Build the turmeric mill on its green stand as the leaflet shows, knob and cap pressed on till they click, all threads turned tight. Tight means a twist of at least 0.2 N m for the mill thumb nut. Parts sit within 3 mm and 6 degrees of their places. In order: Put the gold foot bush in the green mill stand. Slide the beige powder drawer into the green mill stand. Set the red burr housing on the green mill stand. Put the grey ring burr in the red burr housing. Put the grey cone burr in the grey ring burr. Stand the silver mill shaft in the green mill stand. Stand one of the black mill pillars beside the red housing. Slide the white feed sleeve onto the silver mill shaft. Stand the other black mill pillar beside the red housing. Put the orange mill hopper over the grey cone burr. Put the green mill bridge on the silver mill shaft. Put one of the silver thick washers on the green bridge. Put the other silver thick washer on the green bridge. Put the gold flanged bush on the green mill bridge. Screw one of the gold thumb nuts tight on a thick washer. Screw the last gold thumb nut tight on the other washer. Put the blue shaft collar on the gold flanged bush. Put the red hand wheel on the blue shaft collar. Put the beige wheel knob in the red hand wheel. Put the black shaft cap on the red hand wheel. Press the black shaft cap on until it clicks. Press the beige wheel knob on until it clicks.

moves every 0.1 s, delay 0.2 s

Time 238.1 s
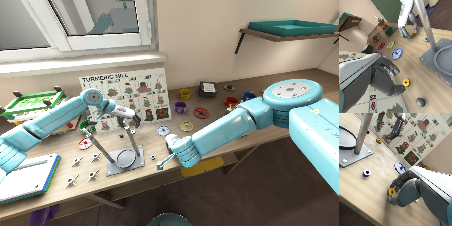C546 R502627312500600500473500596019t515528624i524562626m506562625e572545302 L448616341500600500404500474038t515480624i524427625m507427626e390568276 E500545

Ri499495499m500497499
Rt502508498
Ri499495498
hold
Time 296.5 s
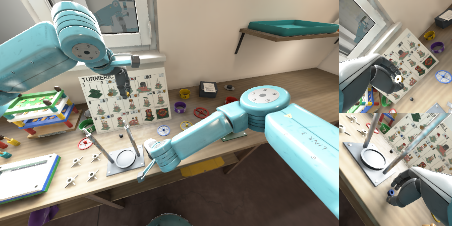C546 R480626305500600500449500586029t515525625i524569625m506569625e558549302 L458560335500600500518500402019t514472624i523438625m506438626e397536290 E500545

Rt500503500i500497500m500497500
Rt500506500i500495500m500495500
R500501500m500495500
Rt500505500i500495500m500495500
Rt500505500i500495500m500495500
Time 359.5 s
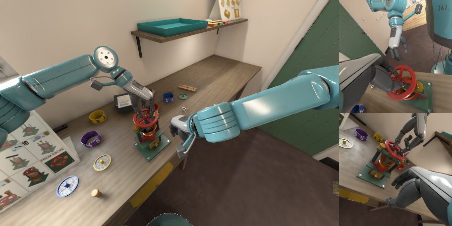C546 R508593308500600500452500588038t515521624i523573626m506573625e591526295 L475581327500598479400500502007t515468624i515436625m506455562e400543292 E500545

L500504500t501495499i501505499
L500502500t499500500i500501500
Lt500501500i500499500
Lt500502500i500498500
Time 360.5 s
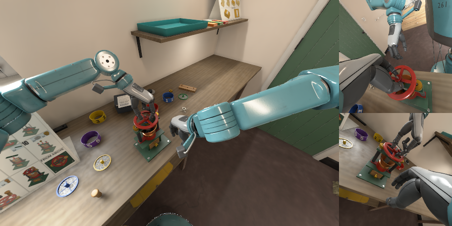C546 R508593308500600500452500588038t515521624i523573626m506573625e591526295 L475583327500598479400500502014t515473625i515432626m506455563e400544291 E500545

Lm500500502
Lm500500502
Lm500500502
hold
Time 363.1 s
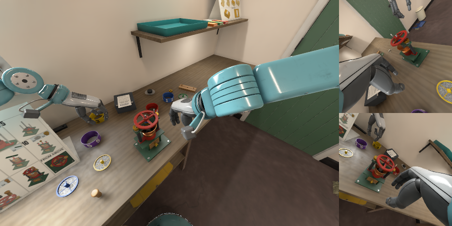C546 R508576308500600500449500586038t515521624i523573626m506573625e594515290 L426589327501600500413500451018t515476625i515430626m506456574e369543255 E500545

L500500500
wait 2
B499501504
B496502514
B491505528
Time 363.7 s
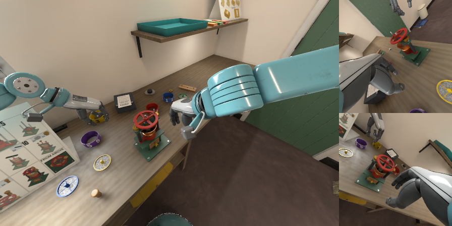C546 R508576308500600500449500586038t515521624i523573626m506573625e594515290 L426590326501600500413501450018t515476625i515430626m506456574e369543254 E500545

B486507542
B483509555
B480510564
B478510569
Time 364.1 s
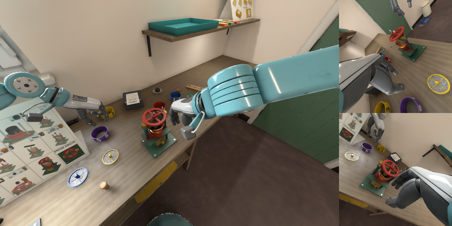C546 R508576308500600500449500586038t515521624i523573626m506573625e591515291 L426590326501600500413501450018t515476625i515430626m506456574e367543250 E500545

B477510572
B477510571
B479510567
B482509559
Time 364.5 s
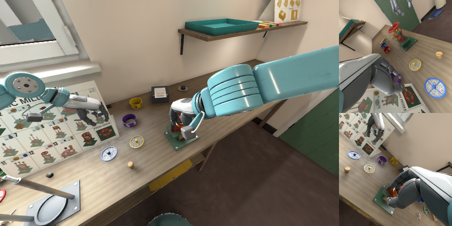C546 R508576308500600500449500586038t515521624i523573626m506573625e591515291 L426590326501600500413501450018t515476625i515430626m506456574e367543250 E500545

B485508548
B489506536
B494503522
hold
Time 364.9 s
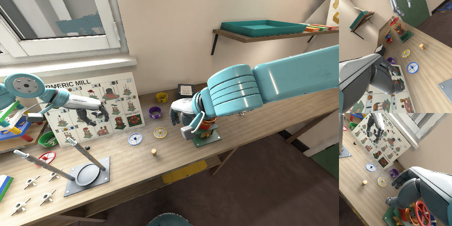C546 R508576308500600500449500586038t515521624i523573626m506573625e593515291 L426590326501600500413501450018t515476625i515430626m506456574e368543253 E500545

hold
hold
hold
hold
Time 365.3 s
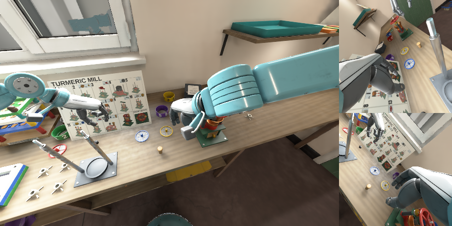C546 R508576308500600500449500586038t515521624i523573626m506573625e594515290 L426590326501600500413501450018t515476625i515430626m506456574e369543254 E500545

hold
hold
Lt500502501i500497501m500500502
Lt499511502i501488502m499500514
Lt500523501i502476501m498484537
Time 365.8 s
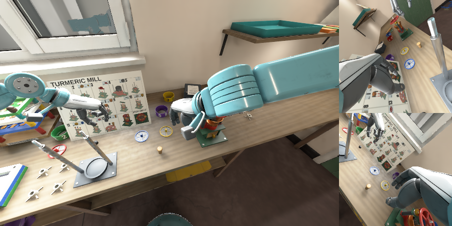C546 R508576308500600500449500586038t515521624i523573626m506573625e594515290 L426590326501600500413501450018t515476625i515430626m506456574e369543254 E500545

Lt500530498i504473498m498455547
Lt500527497i507477497m499440536
Li507486497m502456516
Lm502476501
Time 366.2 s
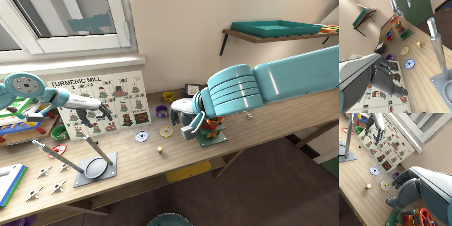C546 R508576308500600500449500586038t515521624i523573626m506573625e594515290 L426590326501600500413501450054t515496626i517408627m505444610e369543254 E500545

Lm502490499
hold
Li500497499
hold
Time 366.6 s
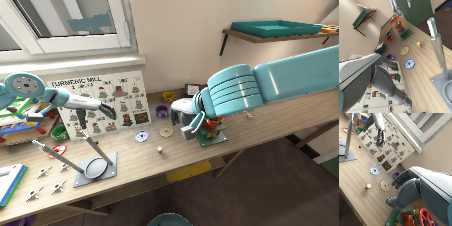C546 R508576308500600500449500586038t515521624i523573626m506573625e594515290 L426590326501600500413501450096t515512623i524397625m506397625e369543254 E500545

R499501500 L499501501t500493501i500501500m500503500
R495507501 L495505505t500487501i500508500m500509500
R490515502 L489510511t500484501i500512500m500513500
R484525503 L482517517t500486500m500513500
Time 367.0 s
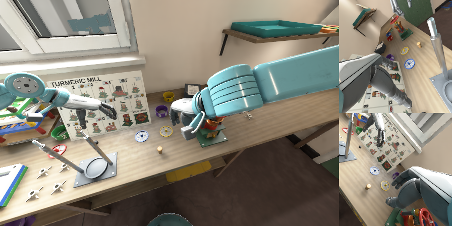C546 R508576308500600500449500586038t515521624i523573626m506573625e593515291 L425590327501600500413501450096t515509624i524398625m506395625e369543255 E500545

R480532504 L477521519t500487500i500509499m500513500
R475538505 L475523514500499500500t500487500i500512500m500512500
R473542505e468526517 L475524505t500487500i500513500m500512500
R474542504e469526514 L477525492500499501500t500488500i500513500m500512500
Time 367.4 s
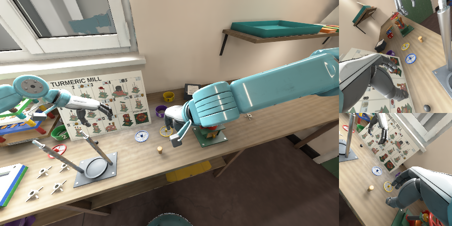C546 R501587310500600500449500586038t515521624i523573626m506573625e583523297 L418597333501600500413501450065t515492624i524411625m506412625e370546257 E500545

R476540504e471525510 L478525481t500490500i500512500m500512500
R481535503e477525507 L482524478t501500500i500504500m500505500
R486530502500499500500 L486523480t501498500i500501500
R492524502 L492521487t500501500i500501500m500501500
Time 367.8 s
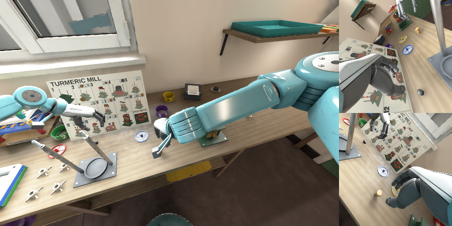C546 R490604311500600500449500586038t515521624i523573626m506573625e571534302 L408608329500600500414500449037t515478624i524427625m506426625e368548251 E500545

R495517502 L495517493t500497500i500504500m500505500
R498509500 L498510497t500496500m500505500
Lt500499500i500499500m501500500
Lt500495499i500502499m500501499
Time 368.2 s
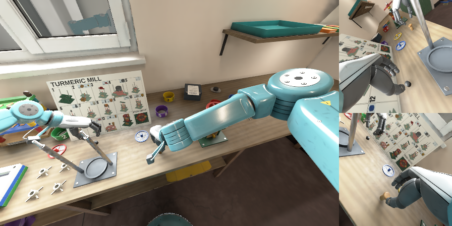C546 R487613312500600499448501586038t515521624i523573626m506573625e568540303 L405616324500600500414500449034t515478624i524429625m506429625e367548248 E500545

Lt500501500i500499500m499500500
Lt500497500i500503500m499503500
Lt500494499i500503500m500504500
Lt500492498i500504499m500504499
Lt500501500i500499500m500499500
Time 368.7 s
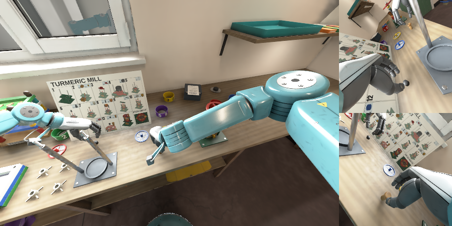C546 R487613312500600500448500586038t515521624i523573626m506573625e568540303 L405616324500600500414500449029t515475624i524430625m506431625e367548248 E500545

Li500499501m500498501
hold
Lt500503501
L500501501
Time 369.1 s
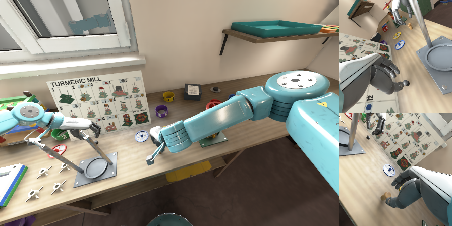C546 R487613312500600500448500586038t515521624i523573626m506573625e568540303 L405616324500600500414500449026t515472623i524431625m506432625e367548248 E500545

hold
hold
hold
R502508501501500500500
R503517502501501500500
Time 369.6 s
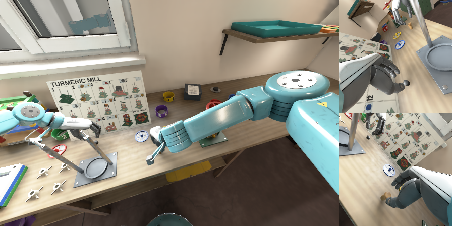C546 R487613312500600500448500586038t515521624i523573626m506573625e568540303 L405616324500600500414500449029t515475624i524431626m506431626e367549248 E500545

R503523502
R501523501e497513500
R500519500
R500514500
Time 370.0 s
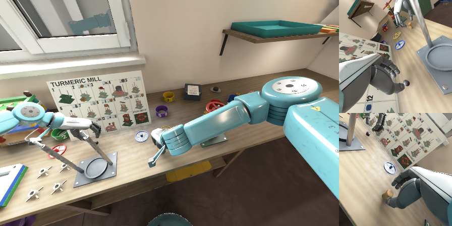C546 R488620313500600500449500586038t515521624i523573626m506573625e568545302 L405616324500600500414500449029t515475624i524431626m506431626e367549248 E500545

hold
R500502500
hold
Rt500506500i500494500m500495500
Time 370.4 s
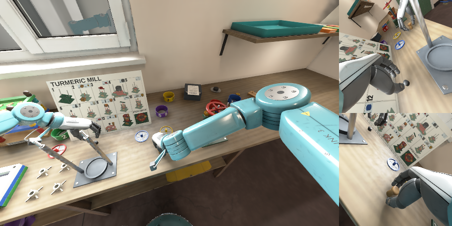C546 R488625313500600500449500586038t515521624i523573626m506573625e568547302 L405616324500600500414500449029t515475624i524431626m506431626e367548248 E500545

hold
Rt500506500i500494500m500495500
Rt500505500i500493500m500495500
Rt500505500i500494500m500495500
Ri500494500m500495500
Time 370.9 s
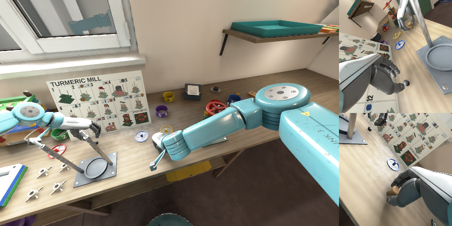C546 R488625313500600500449500586026t515527624i523567626m506568625e568547302 L405616324500600500414500449029t515475624i524431626m506431626e367548248 E500545

Rt500504500i500493500m500495500
Rt500505500i500493500m500495500
Ri500493500m500495500
Rt500500499i500498499m500495500
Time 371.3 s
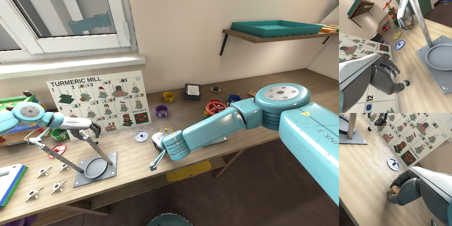C546 R488625313500600500449500586016t515531625i523561626m506563625e568547302 L405616324500600500414500449029t515475624i524431626m506431626e367548248 E500545

Rm500495500
Rt500503499i500496498m500499499
Rt501509499i499494499m500499499
Rt501510498
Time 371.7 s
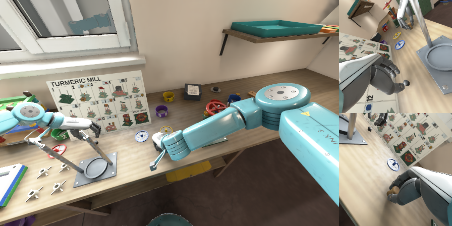C546 R488625313500600500449500586012t515531624i524557626m506558626e568547302 L405616324500600500414500449029t515475624i524431626m506431626e367548248 E500545

Rt501509498
Ri499494498m500498499
Rm500497499
hold
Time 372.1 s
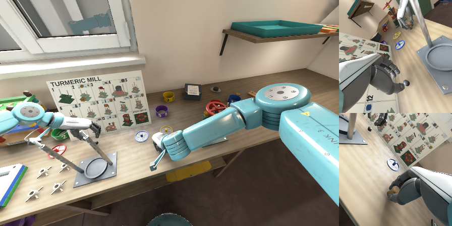C546 R488625313500600500449500586010t514533624i524557627m506558625e568547302 L405616324500600500414500449029t515475624i524431626m506431626e367548248 E500545

hold
Rt502508498 L501507500501499500500
L501515500
Ri498494498 L500520499
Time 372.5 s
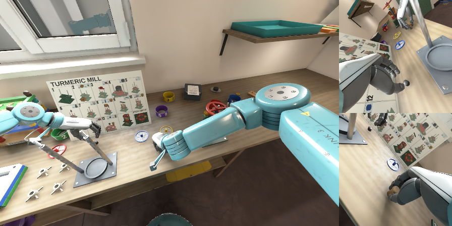C546 R488625313500600500449500586009t514533624i525556626m507558625e568547302 L405616324500600500414500449029t515475624i524431626m506431626e367549248 E500545

Rm500497498 L500520500
Rt503509498 L500517500
L500512500
L500506499
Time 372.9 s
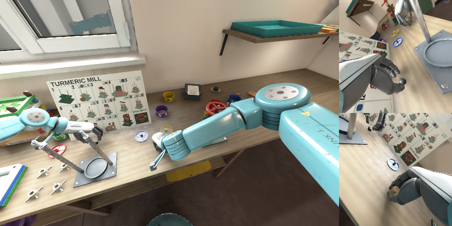C546 R488625313500600500449500586009t514533625i524556626m507558625e568547302 L405624324500600501414500448029t515475624i524431626m506431626e368551250 E500545

L500502500
hold
Lt500497500i500504500m500503500
Lt500495500i500506500m500506500
Rt502510497 Lt500495500i500506500
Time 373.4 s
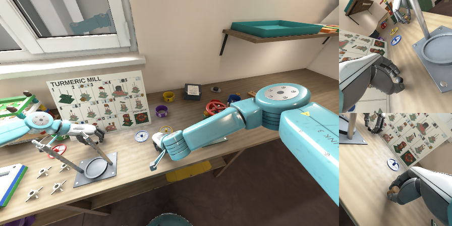C546 R488625313500600500449500586009t515533625i524556626m507558625e568547302 L405626324500600501414500448029t515475624i524431626m506431626e368552250 E500545

Ri499493498 Lt500495500i500506500m500506500
Lt500496500i500506500m500506500
Lt500496500i500506500m500506500
Lt500495500i500506500m500506500
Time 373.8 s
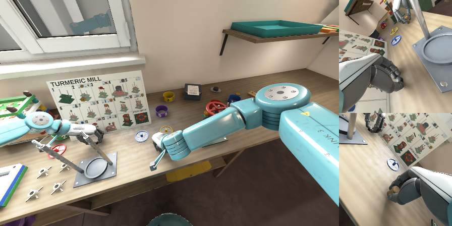C546 R488625313500600500449500586009t515533624i525556626m507558625e568547302 L405626324500600501415500448016t515470624i524438626m506438626e368552250 E500545

Lt499500500i500501500m500503500
Lt500495499i499503499m500502499
Lt501492497i499504498m500503498
Lm500502498
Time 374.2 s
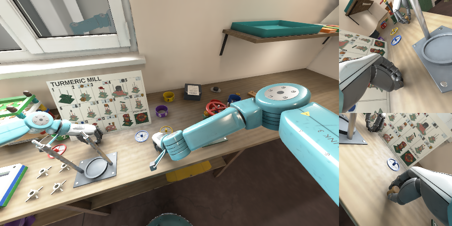C546 R488625313500600500449500586009t515533624i525556626m507558625e568547302 L405626324500600501415500448012t515469625i524442626m506442626e368552250 E500545

Lt501490497i499505498m500504498
Lt501491498
hold
hold
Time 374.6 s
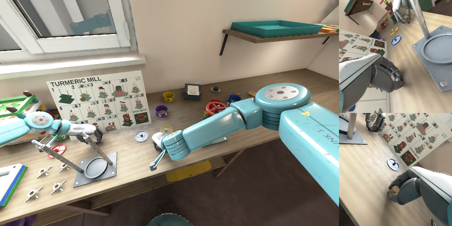C546 R488625313500600500449500586009t515533624i525556626m507558625e568547302 L405626324500600501415500448010t515468624i524442626m506442625e368552250 E500545

R500491500 L500491500
R500480500 L501481500
R504470502500501500500 L505476503500498500500
R509465504500502500500e512473499 L511477506500497500500
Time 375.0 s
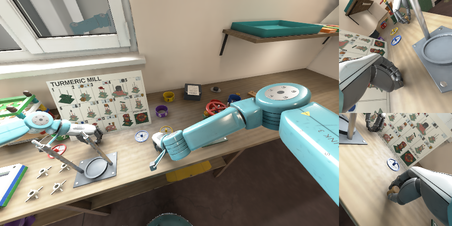C546 R488624312500600500449500586009t515533624i525556626m507558625e568547302 L405625324500600500415500448010t515468625i524442626m506443625e368552250 E500545

R519462508500503500500t503509497i497492497e521468496 L521477511500495500500
R528460512500503500500 L529477516500493500500
R535462514500503500500 L537476520500492500500e507497520
R538464516500504500500 L542476522500491500500e510495526
